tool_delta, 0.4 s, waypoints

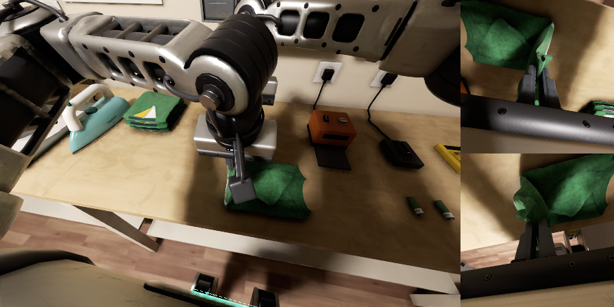R 35 263 306, -3 98 -22, 99 0 -17, 6. L 12 260 196, 5 97 24, -99 1 16, 7. Base. Head 12 49. Camera 428, 0 76 66, 100 0 0

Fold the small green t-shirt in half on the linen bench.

R499485500499500496501 L502510499499501497499 B500500488 E500500
